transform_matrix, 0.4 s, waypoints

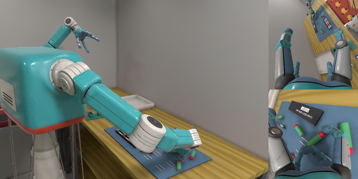R 489 -419 36, 46 59 -66, -41 -52 -75, 67, tips 0 -98 106, 43 0 123, 0 -17 79, -43 0 123. L 460 297 507, 14 -81 -57, -97 0 -25, 126, tips 0 73 123, 73 0 123, 0 -73 123, -73 0 123. Camera -359 -981 619, 67 69 -27, 72 -69 1
right matrix: 0.789 -0.405 0.463 0.489 -0.615 -0.518 0.595 -0.419 -0.001 -0.753 -0.658 0.036; gripper: 0.067; thumb: 0.000 -0.098 0.106; index: 0.043 0.000 0.123; middle: 0.000 -0.017 0.079; ring: -0.043 0.000 0.123
left matrix: -0.200 -0.969 0.145 0.460 -0.593 0.002 -0.806 0.297 0.780 -0.247 -0.575 0.507; gripper: 0.126; thumb: 0.000 0.073 0.123; index: 0.073 0.000 0.123; middle: 0.000 -0.073 0.123; ring: -0.073 0.000 0.123

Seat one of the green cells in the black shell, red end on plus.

right matrix: 0.791 -0.405 0.459 0.492 -0.612 -0.523 0.593 -0.416 0.000 -0.750 -0.661 0.026; thumb: 0.000 -0.098 0.105; index: 0.043 0.000 0.124; ring: -0.043 0.000 0.124
left matrix: -0.200 -0.969 0.144 0.460 -0.592 0.002 -0.806 0.297 0.781 -0.246 -0.574 0.507
